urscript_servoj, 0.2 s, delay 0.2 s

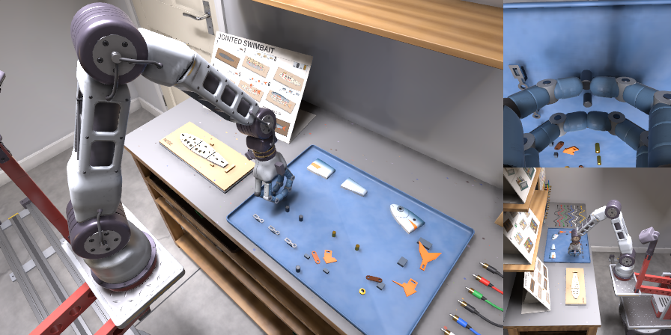R joints 17 20 124 -24 34 3, 728 -189 45, 0 -24 -97, 100 0 0, 6, tips 19 -11 131, 18 11 131, -18 6 129, -18 -6 129. Torso joints 303. Base. Camera 290 -616 806, 44 54 -72, 70 -71 -9
servoj([0.2993, 0.3435, 2.1689, -0.4248, 0.5959, 0.0479])
rq_move(243)
set_thumb([0.019, -0.011, 0.131])
set_index([0.018, 0.011, 0.131])
set_middle([-0.018, 0.006, 0.129])
set_ring([-0.018, -0.006, 0.129])
set_torso([0.303])
set_base([0.000, 0.000, 0.0000])

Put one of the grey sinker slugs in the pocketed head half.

servoj([0.1069, 0.2446, 2.1904, -0.3872, 0.7158, 0.1860])
rq_move(255)
set_thumb([0.019, -0.005, 0.128])
set_index([0.018, 0.001, 0.126])
set_middle([-0.018, 0.000, 0.126])
set_ring([-0.018, 0.000, 0.126])
set_base([0.000, 0.000, 0.0001])
